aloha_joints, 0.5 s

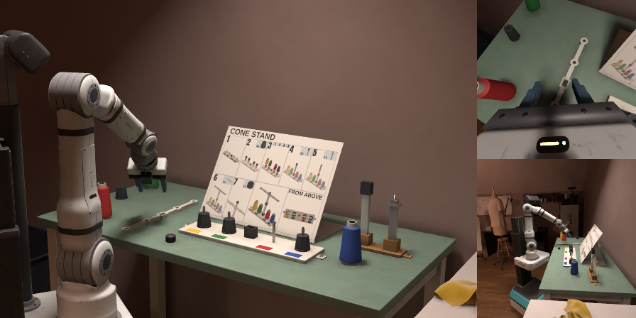R joints -48 -6 130 25 21 -35, 345 360 103, 30 55 -78, 88 -47 1, 62. Torso joints 297. Base. Camera -238 -1540 655, 41 89 -23, 91 -42 1
[-0.829, -0.112, 2.263, 0.430, 0.363, -0.607, 0.56, 0.297, 0.000, 0.000, 0.000]

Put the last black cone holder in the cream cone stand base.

[-1.001, 0.108, 2.042, 0.539, 0.372, -0.738, 0.56, 0.297, 0.000, 0.000, 0.000]
